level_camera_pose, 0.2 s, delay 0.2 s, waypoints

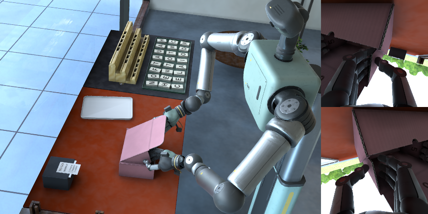R 52 1236 1449, -83 43 -36, 29 -23 -93, 22, tips 0 -22 144, 23 17 147, 0 17 146, -23 17 147. L 38 1236 1242, -79 42 45, -39 22 -89, 0, tips 0 8 144, 23 -8 147, 0 -7 147, -23 -7 146. Base. Camera 1344, 5 60 80, 100 -8 0
R513809612417543464529477407022t500500500i500500500m500500500r500500500 L509809560421542545461522411000t500500500i500500500m500500500r500500500 B500500500

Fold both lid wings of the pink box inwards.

R520804615417543464529477407029t500496501i500507500m500507500r500507500 L510809561421542545461522411000t500488495i500511495m500509496r500508496 B500499500
